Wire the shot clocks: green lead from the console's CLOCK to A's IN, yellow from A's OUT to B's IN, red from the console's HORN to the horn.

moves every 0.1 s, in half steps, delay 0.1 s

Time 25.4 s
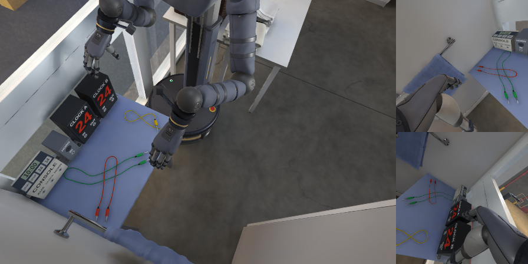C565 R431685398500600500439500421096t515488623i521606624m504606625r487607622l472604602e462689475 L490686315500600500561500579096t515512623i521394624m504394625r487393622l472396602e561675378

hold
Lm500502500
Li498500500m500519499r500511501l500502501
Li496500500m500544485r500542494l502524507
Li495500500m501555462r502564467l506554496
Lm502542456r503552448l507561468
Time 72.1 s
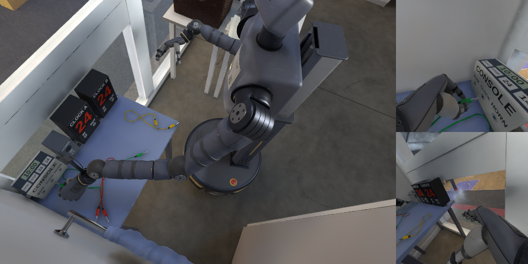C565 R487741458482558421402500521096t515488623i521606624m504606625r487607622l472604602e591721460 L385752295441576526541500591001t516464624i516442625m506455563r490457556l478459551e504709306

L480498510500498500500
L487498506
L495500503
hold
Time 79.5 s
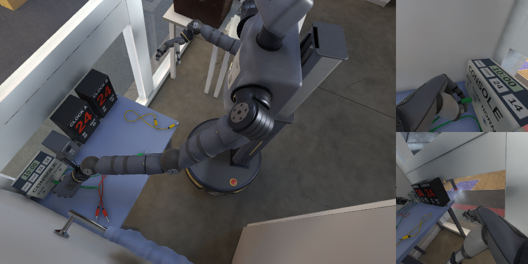C565 R487741458482558421402500521096t515488623i521606624m504606625r487607622l472604602e591721460 L380753298441576526540500592001t515465623i516443624m507455563r490458556l478458551e498705309

L499500503t504471487i505528486r500498499
L494500506
L489498509i505528486
L486496511
L484496512
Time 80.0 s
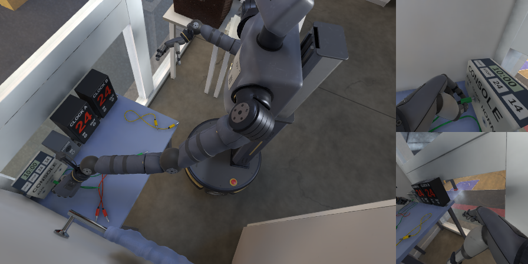C565 R487741458483558421402500521096t515488623i521606624m504606625r487607622l472604602e591721460 L379753298441577525540500592000t514464623i516443625m507455563r490457556l478458551e497704310

hold
L489498512
R498502501 Lt508472487
L489498512
L492498510
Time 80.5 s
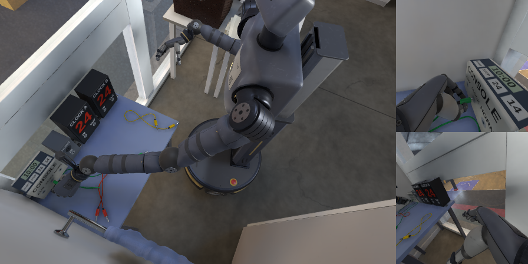C565 R487741458482558421402500521096t515488623i521606624m504606625r487607622l472604602e591721460 L379753298441577525540500592000t513464623i516443625m507455563r490457556l478458551e497703310

L500498507
L503498505
L501498502
L499498503
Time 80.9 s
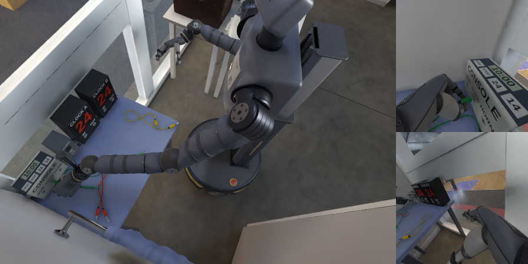C565 R487741458482558421402500521096t515488623i521606624m504606625r487607622l472604602e591721460 L380753298441577526540500592000t515464623i516442625m507455563r490457556l478458551e498705310

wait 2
Lt502485495i502515494
Lt499500500i500500501
Lt500501500i500499500
Lt501502500i500498500
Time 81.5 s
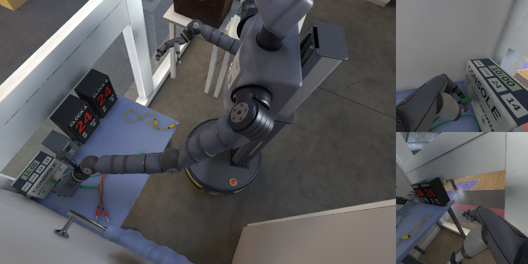C565 R487741458482558421402500521096t515488623i521606624m504606625r487607622l472604602e591721460 L380753298441576526540500592001t515464623i516441625m507455563r490457556l478458551e498705310

Lt501503500i500498499
hold
hold
hold
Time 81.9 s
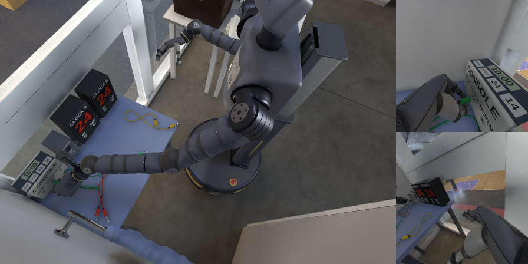C565 R487741458482558421402500521096t515488623i521606624m504606625r487607622l472604602e591721460 L379753299441576526540500591006t516467623i516438625m507455563r490457556l478458551e498705310

L505500497
L511502491
L518502487
L518500487t500501500m500501504r500502504l500502502
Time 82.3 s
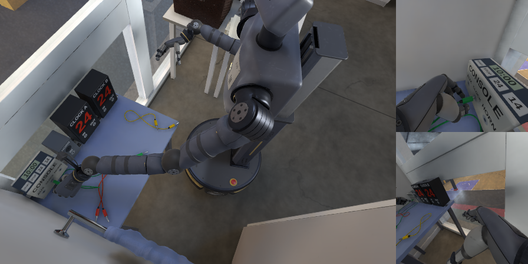C565 R487741458482558421402500521096t515488623i521606624m504606625r487607622l472604602e591721460 L381753297441576526540500591007t516468623i516438625m507455563r490457556l478458551e499706309

L515500490t500502500i500499500r500501503l501502503
Lm500501508r500502507l501502506
Lt499502501r500500504
Lr500500504
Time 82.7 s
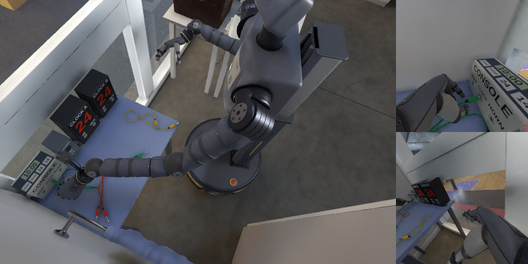C565 R487741458482558421402500521096t515488623i521606624m504606625r487607622l472604602e591721460 L384753296441576526540500592008t515470624i516437625m507457570r490459562l479461557e503708307

Lm499499503r500500502l500500502
Lt500495500i500503500m499500504r500501503l500500502
hold
Lt500495500r500501502
Lt500496500i500503500
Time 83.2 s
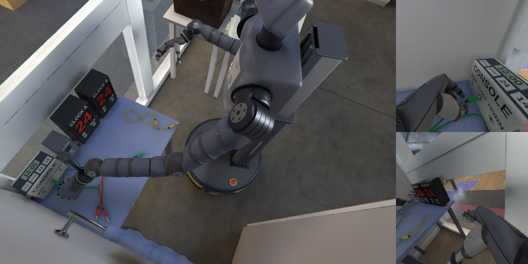C565 R487741458482558421402500521096t515488623i521606624m504606625r487607622l472604602e591721460 L384753296441576526540500592005t515467624i516438625m506457574r490459565l479461559e503708307

Lt500496500i500503500
Lt500496500i500503501
Lt500501500i500504501
Lt500501500i500505500
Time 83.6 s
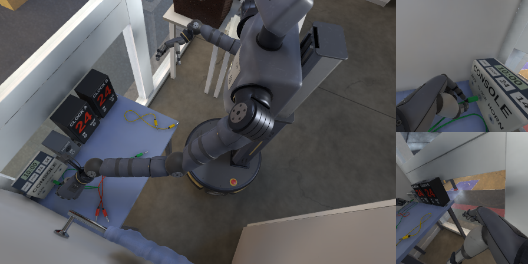C565 R487741458482558421402500521096t515488623i521606624m504606625r487607622l472604602e591721460 L384753296441576526540500592000t515463625i516442626m506457575r490460566l479461559e503708307

Li501507499
Lt500494499i501506498m500500499
Lt502482494i503516493m500500497r500500498l500500498
Lt503472488i505525487r500500497l501500497
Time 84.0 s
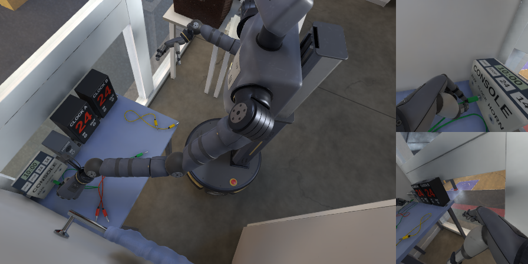C565 R487741458482558421402500521096t515488623i521606624m504606625r487607622l472604602e591721460 L384753296441576526540500592000t515463625i516446626m506457574r490460566l479461559e503708307

Lt503471487i505527486m500500497
Lm500500497r500500497l501499497
L498498501t503476489i505524488m500500497r500500497
L496496500t502484494i503516493m500500497l500500498
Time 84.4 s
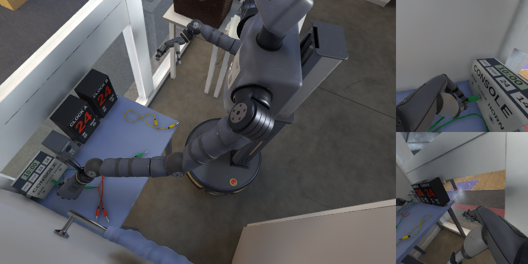C565 R487741458482558421402500521096t515488623i521606624m504606625r487607622l472604602e591721460 L384753296441576526540500592000t515461624i517447625m506457570r490460562l479460555e502708307

L492496503t501486495i502514494m500500497r500500497l500500498
L485496507501500502500t502483493i502518492m500500497l500500498
L479496511t502479491i500521490m501500497r500499497l500499498
L475496513t505476490i505524489m501500497l500499498
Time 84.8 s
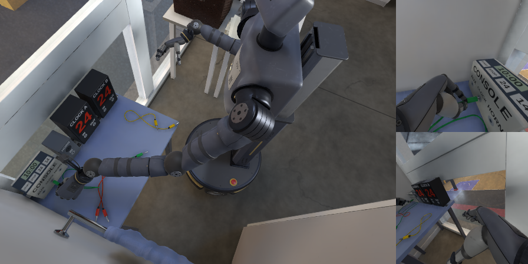C565 R487741458482558421402500521096t515488623i521606624m504606625r487607622l472604602e591721460 L383753296441576526540500592000t513461624i516447625m506456566r490460559l479460553e501707308

L475496516t506473488i505526486r500499498
L472492520t507471486i505527485m500499498l500499499
L472490522t508469485i506527484r499499499
R498502504
